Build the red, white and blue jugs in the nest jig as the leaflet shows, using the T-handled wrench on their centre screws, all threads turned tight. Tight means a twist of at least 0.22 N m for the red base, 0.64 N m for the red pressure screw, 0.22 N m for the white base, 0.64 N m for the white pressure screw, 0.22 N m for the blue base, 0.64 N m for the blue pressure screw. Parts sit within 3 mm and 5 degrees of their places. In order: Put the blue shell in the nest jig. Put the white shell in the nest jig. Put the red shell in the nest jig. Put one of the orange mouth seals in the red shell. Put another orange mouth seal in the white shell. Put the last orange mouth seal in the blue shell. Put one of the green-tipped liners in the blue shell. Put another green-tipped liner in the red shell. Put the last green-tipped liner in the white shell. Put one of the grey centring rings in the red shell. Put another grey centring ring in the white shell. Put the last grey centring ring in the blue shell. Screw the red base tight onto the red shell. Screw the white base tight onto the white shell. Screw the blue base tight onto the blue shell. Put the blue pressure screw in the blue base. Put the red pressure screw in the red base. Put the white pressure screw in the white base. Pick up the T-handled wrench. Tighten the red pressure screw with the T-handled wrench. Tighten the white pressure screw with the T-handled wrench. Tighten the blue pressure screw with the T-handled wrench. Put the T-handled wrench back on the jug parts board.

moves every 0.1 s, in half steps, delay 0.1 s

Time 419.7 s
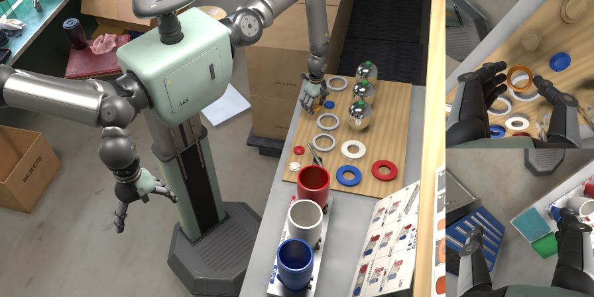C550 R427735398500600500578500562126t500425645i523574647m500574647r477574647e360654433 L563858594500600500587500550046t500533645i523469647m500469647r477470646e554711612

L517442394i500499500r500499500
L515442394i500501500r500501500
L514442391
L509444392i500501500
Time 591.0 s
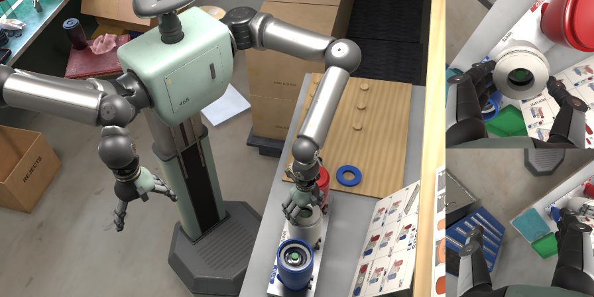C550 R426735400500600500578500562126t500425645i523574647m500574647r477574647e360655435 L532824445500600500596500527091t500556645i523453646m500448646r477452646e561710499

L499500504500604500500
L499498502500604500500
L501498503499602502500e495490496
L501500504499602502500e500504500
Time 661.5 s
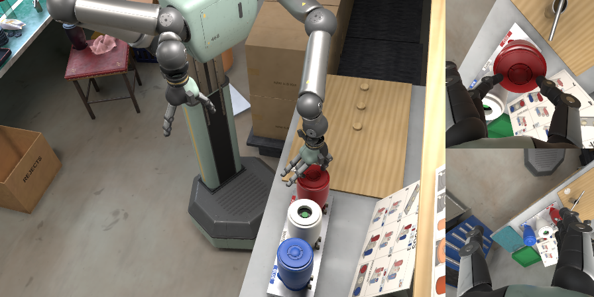C550 R450735474500600500578500563126t500425645i523574647m500574647r477574647e383654509 L543819482500600500594500535057t500538645i523398630m500463646r477398629e556718551

L483474566500494500500
L478484588500490500500
L478508596500488500500
L477532593501486503500
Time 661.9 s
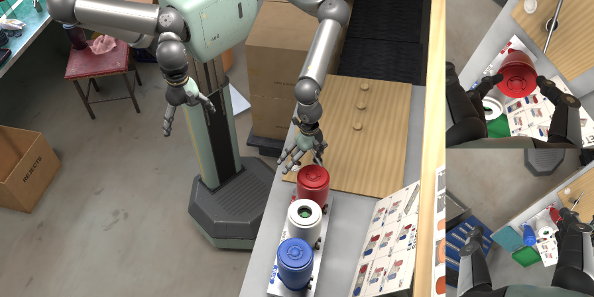C550 R450735475500600500578500563126t500425645i523574647m500574647r477574647e383654509 L539814496501600499591499540057t500538645i523398629m500463646r477398629e570716560

L474558588501486503500e536538532
L475574584500484500500e528544530
L478586581500486500500e519558525
L480590576502488501500e514560523
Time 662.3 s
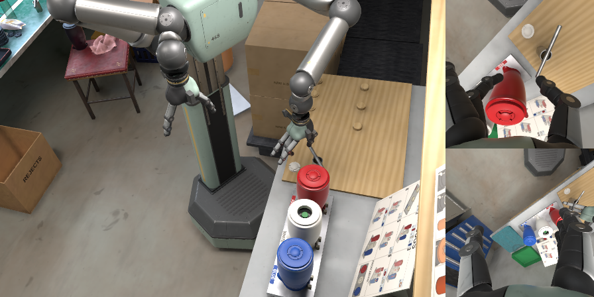C550 R450735474500600500578500563126t500425645i523574647m500574647r477574647e383654509 L534828515500600500586500550057t500538645i523398629m500463646r477398629e577726567

L486590571499490502500
L490588564499492502500
L497586547500494500500
L502580528500496500500
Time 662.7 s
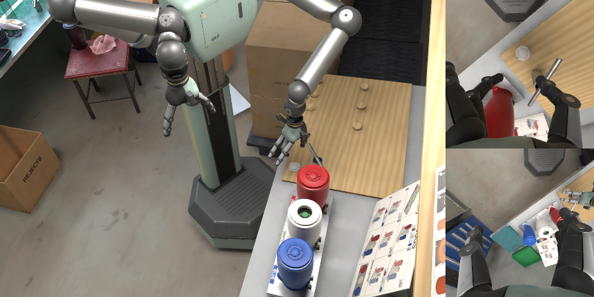C550 R450735475500600500578500563126t500425645i523574647m500574647r477574647e383654509 L532848529500600500583500556057t500538645i523398629m500463646r477398629e578739572

L501568515
L502554507500498500500e486528498
L501536503
L499520502
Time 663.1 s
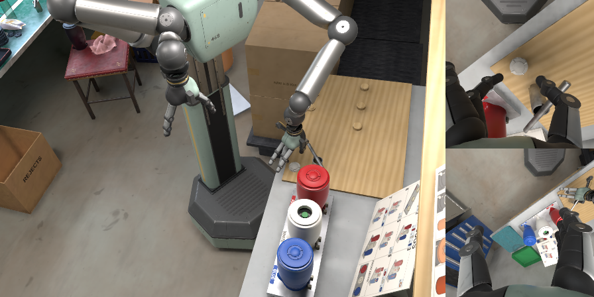C550 R450735474500600500578500563126t500425645i523574647m500574647r477574647e383654509 L532862531500600501581499558057t500538645i523398629m500463646r477398629e575746572

L499508502
hold
hold
hold
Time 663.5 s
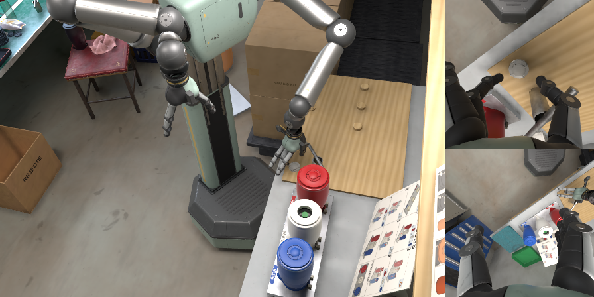C550 R450735475500600500578500563126t500425645i523574647m500574647r477574647e383654509 L532864531500600501581500558057t500538645i523398629m500463646r477398629e575747572

hold
hold
L499508502
L499518502
L497530501
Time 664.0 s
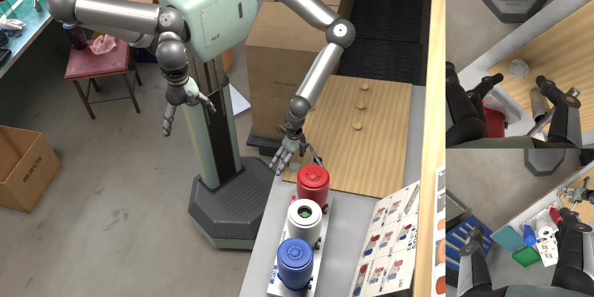C550 R450735475500600500578500563126t500425645i523574647m500574647r477574647e383654509 L532866531500600501581500558057t500538645i523398629m500463646r477398629e574748572

L498536499
L499534502
L501526503
L501518503
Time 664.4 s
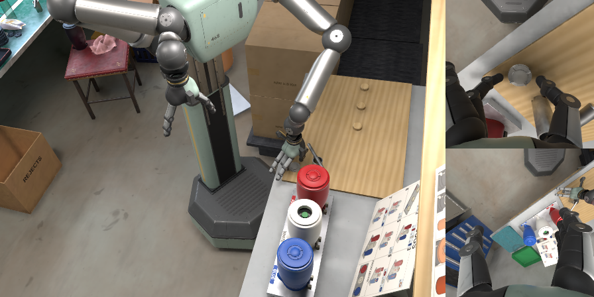C550 R450735474500600500578500563126t500425645i523574647m500574647r477574647e383654509 L532874531500600501581500558057t500538645i523398629m500463646r477398629e571753572

L499510502
L499504502
hold
Lm500499501
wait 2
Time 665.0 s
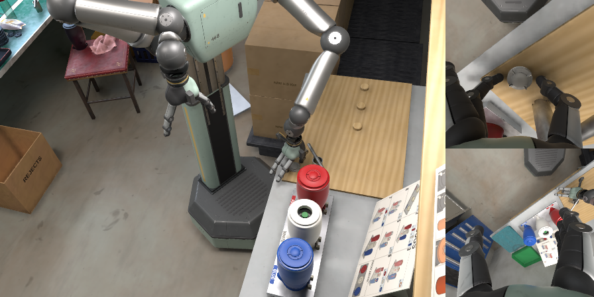C550 R450735475500600500578500563126t500425645i523574647m500574647r477574647e383654509 L532875531500600500581500558057t500538645i523398629m500464646r477398629e571754572

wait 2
L501500503t500497500m500503500
L502500501t500493500m500507500
Lt500490500m500510500
L499500502t500488500m500512500
Lt500497499m500504499
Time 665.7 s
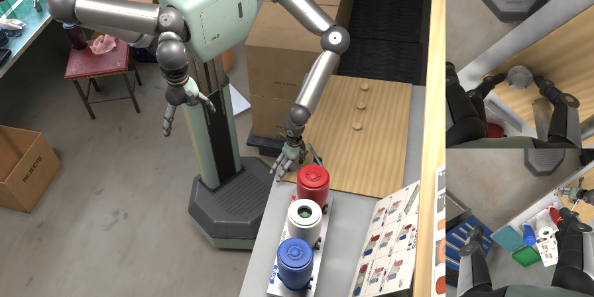C550 R450735475500600500578500563126t500425645i523574647m500574647r477574647e383654509 L532875530500600500581500558047t500533645i523398629m500469647r477398629e571754572

L499502504t500494498i500503503m500508498r500503503
Lt500491498i500506505m500513497r500505505
L499500504t500491498i500506505m500513497r500506505
Lt500491498i500506505r500506505
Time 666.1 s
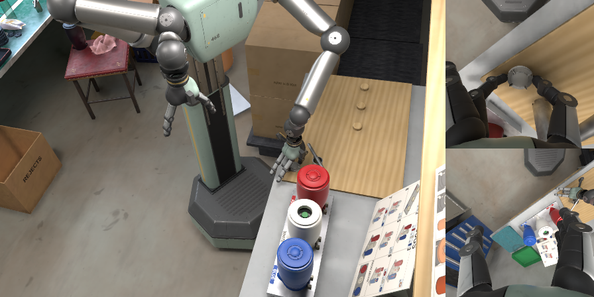C550 R450735475500600500578500563126t500425645i523574647m500574647r477574647e383654509 L532875531500600501581500558041t500531645i523401633m500472646r477401632e570754572

Lt500490498i500506505m500512497r500506505
L499498504i500507505r500507505
L499488502i500506504r500507505
L500470500
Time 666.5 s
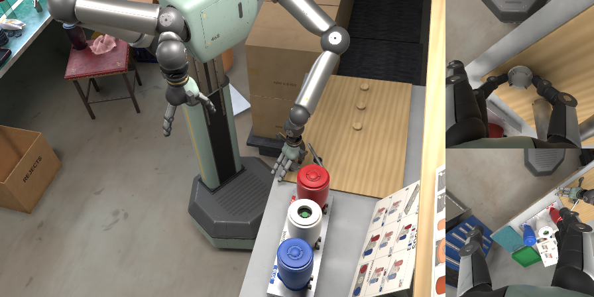C550 R450735475500600500578500563126t500425645i523574647m500574647r477574647e383654509 L532875531500600501581500558040t500530645i523409638m500472646r477408638e571754572

L498444493t500491498i500505503r500504503e513464492
L496422486500502500500e514450488
L493400475500504500500i500505503r500501500e514438483
L493388468500504500500e512434483
